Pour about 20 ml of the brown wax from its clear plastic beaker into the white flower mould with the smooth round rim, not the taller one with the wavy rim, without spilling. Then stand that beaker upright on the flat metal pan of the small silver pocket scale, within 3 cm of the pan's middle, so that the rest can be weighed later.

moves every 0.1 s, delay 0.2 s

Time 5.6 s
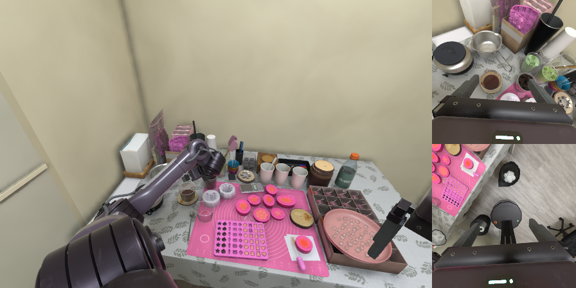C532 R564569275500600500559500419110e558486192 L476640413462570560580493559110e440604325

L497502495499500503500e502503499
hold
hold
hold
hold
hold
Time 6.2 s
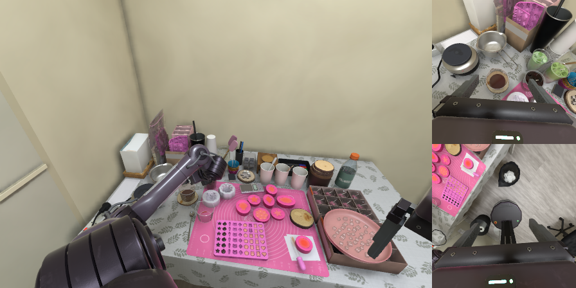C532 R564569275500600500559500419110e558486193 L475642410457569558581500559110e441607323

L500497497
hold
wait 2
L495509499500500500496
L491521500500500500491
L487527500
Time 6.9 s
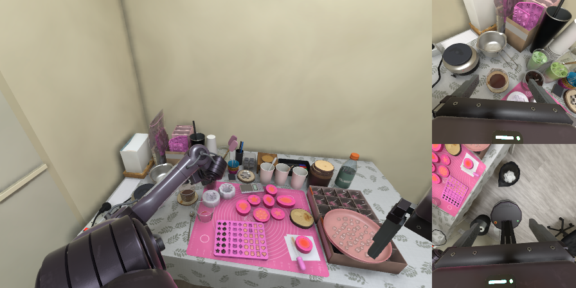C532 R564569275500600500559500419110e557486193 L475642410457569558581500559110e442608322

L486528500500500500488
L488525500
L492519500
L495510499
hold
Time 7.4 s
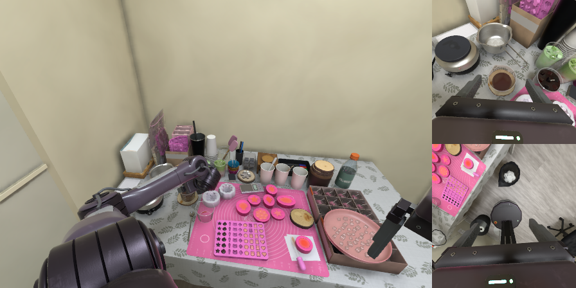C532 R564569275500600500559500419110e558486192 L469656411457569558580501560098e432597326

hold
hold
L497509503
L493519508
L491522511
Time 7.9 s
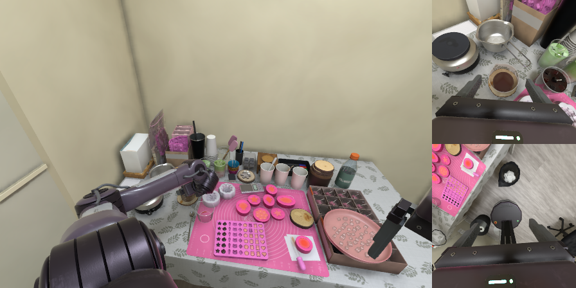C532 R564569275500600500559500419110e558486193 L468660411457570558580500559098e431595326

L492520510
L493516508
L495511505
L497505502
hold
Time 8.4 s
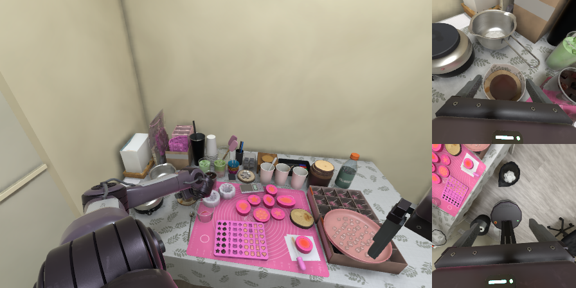C532 R564569275500600500559500419110e558486192 L464671417457569558580501560098e433593329

hold
hold
L500499499500500500495
hold
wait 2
L500498498501500500495
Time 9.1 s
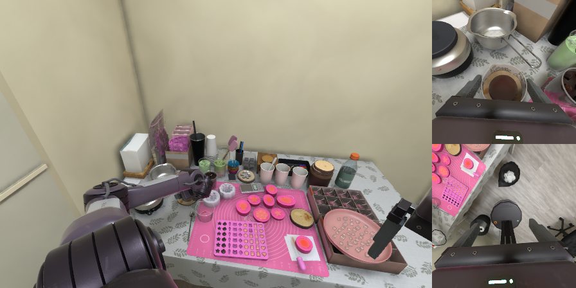C532 R564569275500600500559500419110e558486192 L463672418457570558580501559098e433593329

hold
L499499498500500500495
L499499499
L500499499500500500495
hold
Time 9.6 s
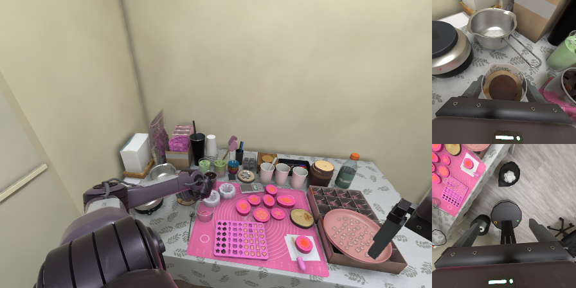C532 R564569275500600500559500419110e558486192 L463672417457569558580500559083e433593329

L500498498500500500495
hold
hold
hold
L499498499500500500495
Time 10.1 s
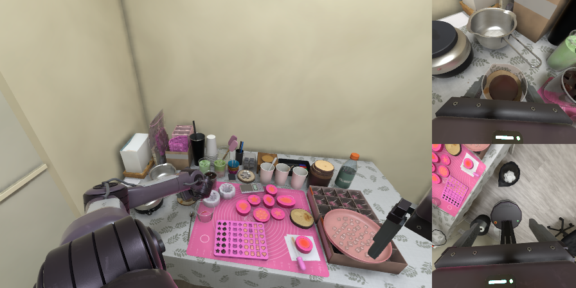C532 R564569275500600500559500419110e558486192 L463672417457569558580500559077e433593329

hold
hold
hold
L500489498
L502479498
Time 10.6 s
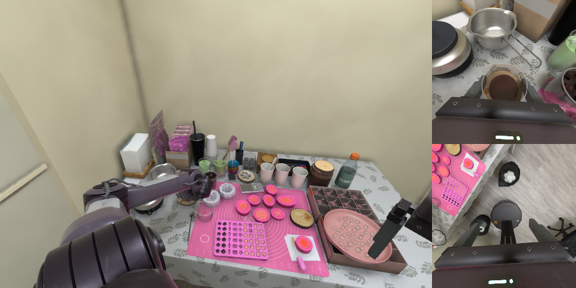C532 R564569275500600500559500419110e558486192 L463672417457570558580501559076e433593329

L509472497500500498500
L519470494499500496500
L531475492498500495500
L540482490497500494500
L545486489497500492500
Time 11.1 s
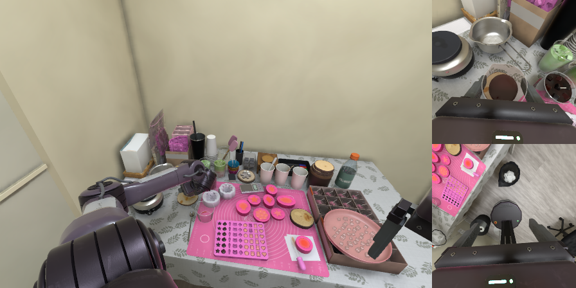C532 R564569275500600500559500419110e558486192 L468662416460571558581498559076e433593329

L546487489498500492500
L546488489498500492500
L545489489497500491500
L537495491496500489500
L528501493495500487500
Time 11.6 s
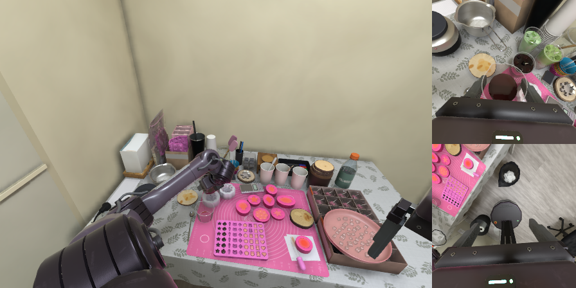C532 R564569275500600499559500419110e557486192 L491654411470579554580490559076e447605327

L515507495495501486500e503506494
L506511497495501486500
L502511497496500486500
L501508498496500487500
L501506498496500489500
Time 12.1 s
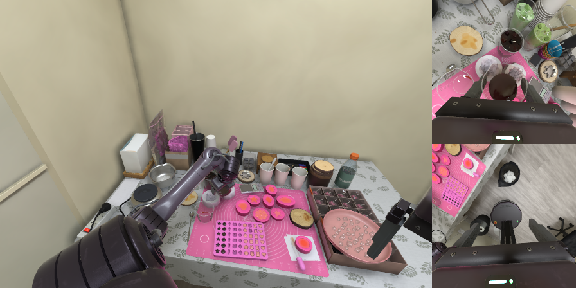C532 R563569275500600500559500419110e557486192 L504657409490588546576477560076e453611324

L501504498497500490500
L500503498497500492500
L500501498498500493500
L500500498498500494500
L500500498499500496500
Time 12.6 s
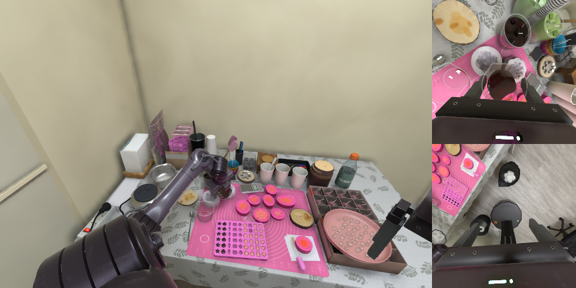C532 R564569275500600500559500419110e557486192 L505660409509591540570466563076e450612322

L500500499500500498500
L500499499500500499500
hold
hold
hold
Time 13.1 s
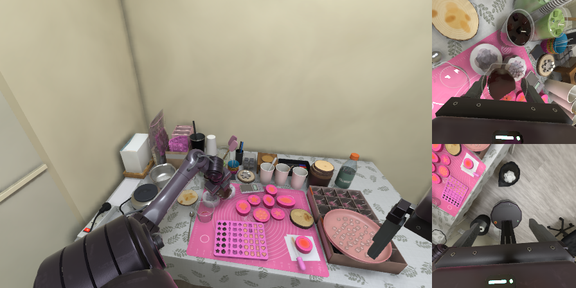C532 R564569275500600500559500419110e558486192 L505661408515591538568463563076e449612321

hold
hold
hold
hold
hold
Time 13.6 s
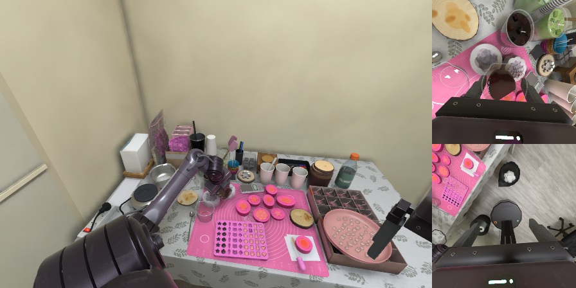C532 R564569275500600500559500419110e558486192 L505661409515591538568463563076e449612321

L500502498499500497500
L500504498498500494500
L500503498498500493500
L500500498498500493500
L500499498498500493500
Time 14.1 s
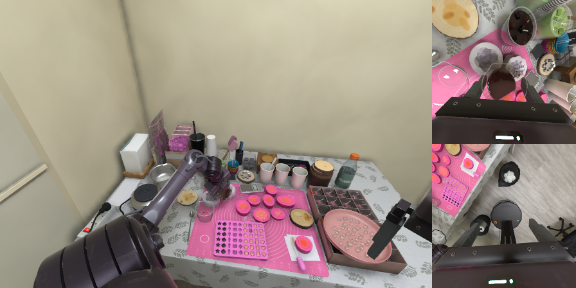C532 R564569275500600500559500419110e557486192 L505662408519591537566461564076e449613320

L500499499498500494500
L500499499498500496500
L499498499499500497500
hold
L500499498500500499500
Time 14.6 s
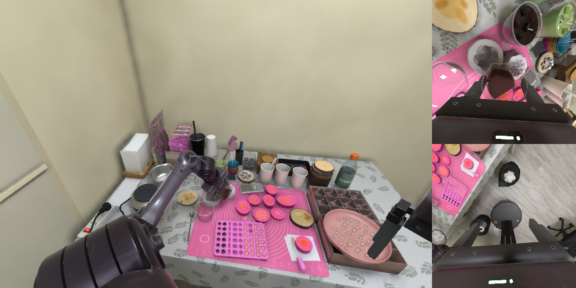C532 R564569275500600500559500419110e558486192 L506663408529590533561456566076e449613320

hold
L500498499500500499500
L499498499
L499498499499500499500
L499499499499500499500
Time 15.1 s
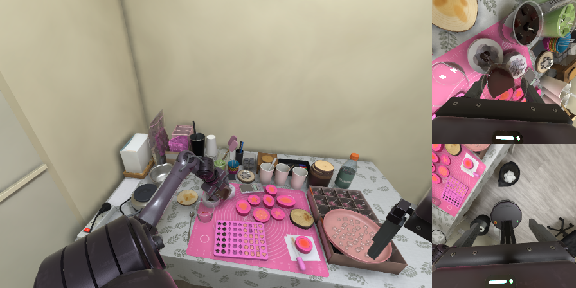C532 R564569275500600500559500419110e558486192 L506663408531589532560455566076e449613319

L500498499500500499500
L500498498500500499500
L500499498500500498500
hold
L499499499500500499500
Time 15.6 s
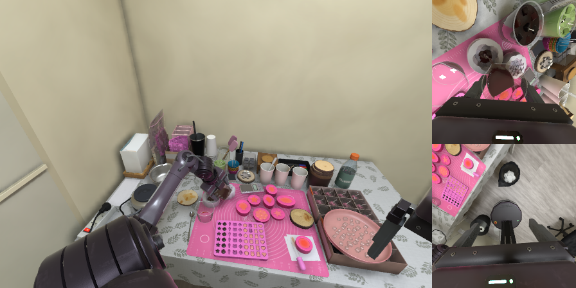C532 R564569275500600500559500419110e558486192 L505663408533589531560455566076e449613320

L499498499499500499500
hold
L500498499500500499500
hold
hold
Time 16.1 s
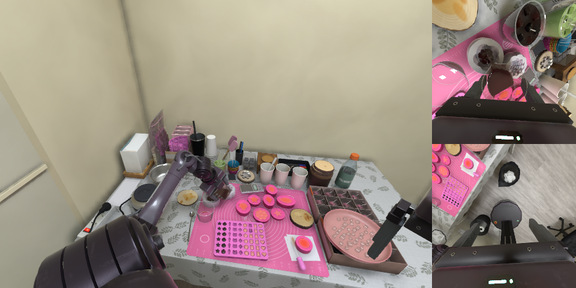C532 R564569275500600500559500419110e558486192 L505663408535589530559454567076e449613320

hold
hold
L500498498500500499500
hold
L499499498500500499500
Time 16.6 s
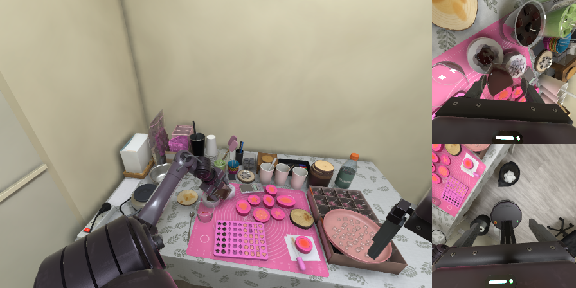C532 R564569275500600500559500419110e558486192 L505663409536588531558454567076e449613320

L499499499500500498500
hold
L500498498499500499500
L500498498499500499500
hold
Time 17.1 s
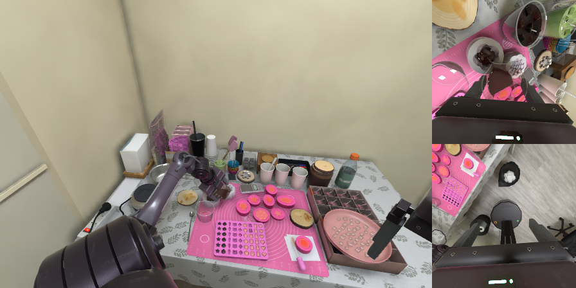C532 R564569275500600500559500419110e558486192 L505663409538587530557452567076e448613319

L500499499500500499500
L500499499500500498500
L499499498500500499500
L499498498501500503500
L500498498503500507500
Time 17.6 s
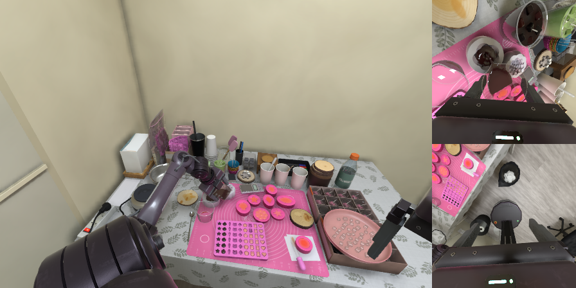C532 R564569275500600500559500419110e558486192 L505663409540587529556452567076e449613319

L501498499503500509500
L501498499503500509500
L500497499504500509500
L500498498504500509500
L499498498503500509500
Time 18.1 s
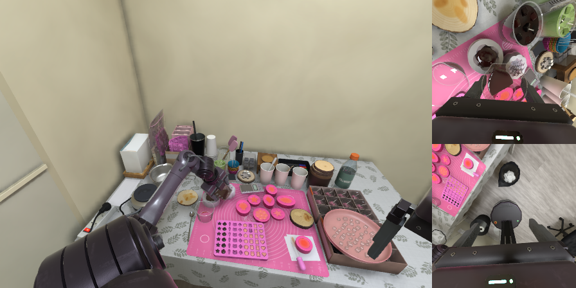C532 R564569275500600500559500419110e558486192 L505663409529590533561456566076e449613320

L500497499503500508500
L500498499502500505500
hold
hold
L499495499501500503500e505501501
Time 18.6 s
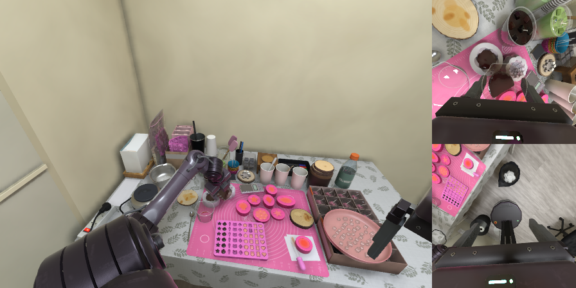C532 R564569275500600500559500419110e557486192 L505663408516591538568462563076e449612321

L498492499502500507500
L499492499504500509500
L499494499504500511500
L498495499505500514500
L499495500506500515500
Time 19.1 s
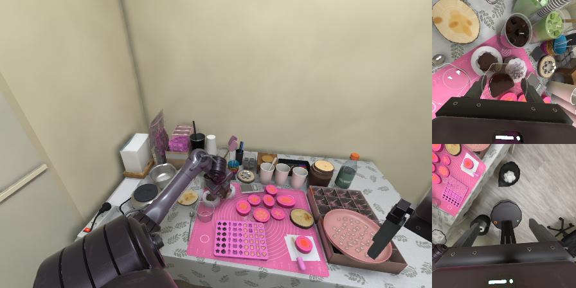C532 R564569275500600500559500419110e558486192 L505661409508591541571466562076e450612322

L503496502506503514500
L508496505506507512500
L513497509505510508500
L517499512505513505500
L519500513505515505500
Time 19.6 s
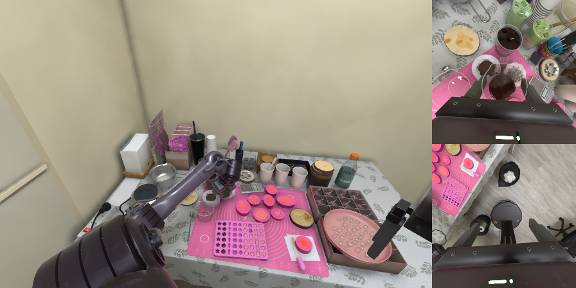C532 R563569275500600500559500419110e557486192 L506659410487586550581480556076e452608326

L519500513505515504500
L520499513505515504500
L520499513505516504500
L520499513505516504500
L520499513505515504500
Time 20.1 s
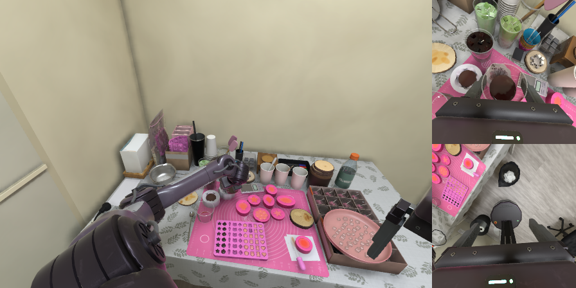C532 R563569275500600500559500419110e557486192 L516660418493580560594485531076e452600333

L520499513505515504500
L520499512504515504500
L519499512504514504500
L518499511505513503500
L516499509504512503500
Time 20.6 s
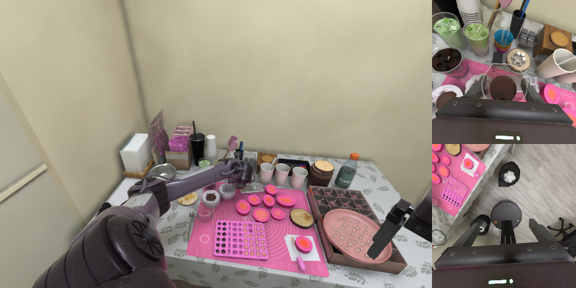C532 R563569275500600500559500419110e557486192 L527660426504574567600492502076e456596337

L514501507503511503500
L512507506503509502500
L509514504503507502500
L505516502502504501500
L502515499
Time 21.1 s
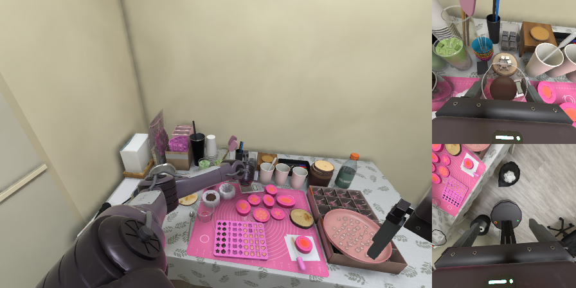C532 R563569275500600500559500419110e557486192 L535662432515570570598499480076e462595339

L500511498
L500507498500500500500
L499503498
hold
hold
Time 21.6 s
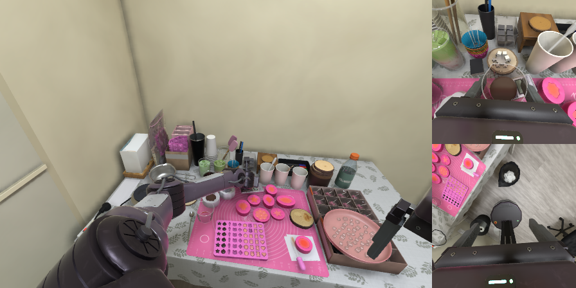C532 R563569275500600500559500419110e557486192 L537670433517569570597501477076e466597338

hold
hold
L499499499
L499500499
hold
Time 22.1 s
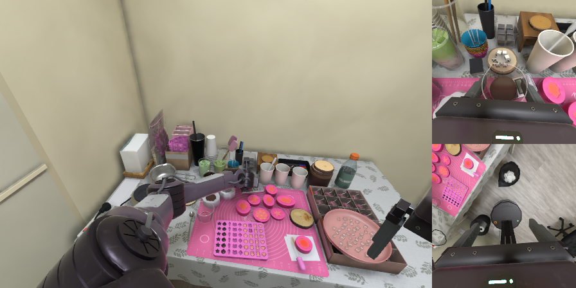C532 R563569275500600500559500419110e557486192 L537670433517569570597500477076e466597338

hold
L499500499500500500518
hold
hold
hold
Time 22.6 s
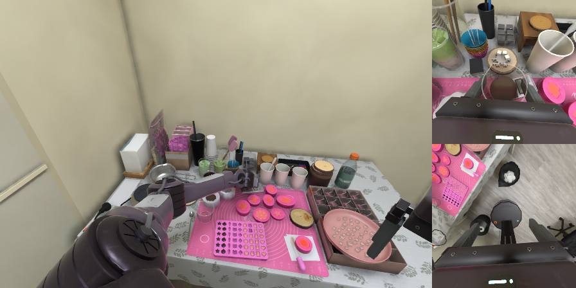C532 R563569275500600500559500419110e557486193 L537671433517569570597500476076e467597338

hold
hold
L500496497
L498489493
L497482488
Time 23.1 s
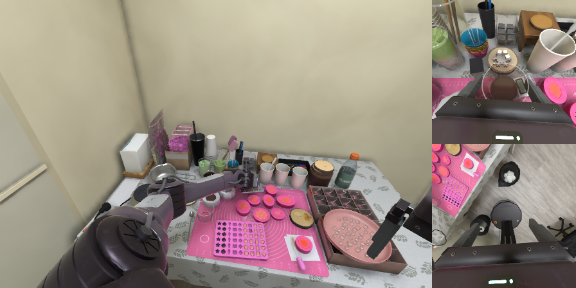C532 R563569275500600499559500419110e557486192 L537671433517569570597500476094e467597338

L496473483
L495467480500500500506
L495463480
L495462482500500500512
L496464485
